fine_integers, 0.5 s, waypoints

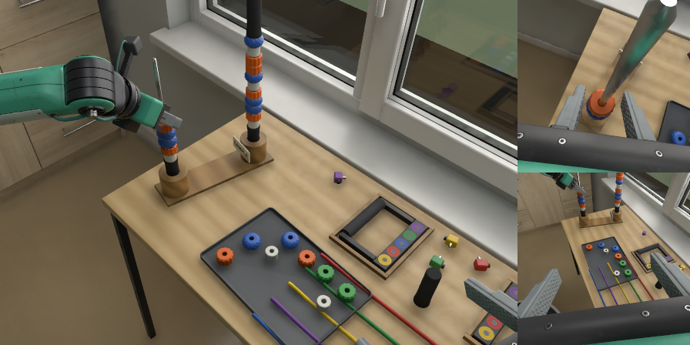R 434 -220 394, 43 79 -44, 90 -40 16, 110. L 618 370 206, 67 8 -74, 12 -99 1, 44. Base. Camera 160 -249 817, 54 45 -71, 65 -76 1
43440,-21984,39352,-18928,-13697,-13087,11000,61782,36956,20599,-28892,-1830,-11137,4417,0,0,0

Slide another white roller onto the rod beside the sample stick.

43437,-21964,39354,-18937,-13696,-13068,11000,58534,36279,21808,-28891,-1826,-11147,4417,-1,0,0
